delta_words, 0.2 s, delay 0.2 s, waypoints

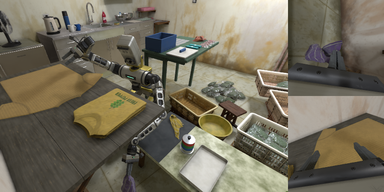R -544 363 978, -75 46 -48, -54 -1 84, 110. L -119 971 524, -14 72 -68, -72 -55 -43, 2. Base. Camera 1003, -1 56 83, 100 2 0

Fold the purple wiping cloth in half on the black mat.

R right 1 near 1 L left 4 up 14 away 39 tipaway 4 ccw 1 tipright 3 close 2 B500500499
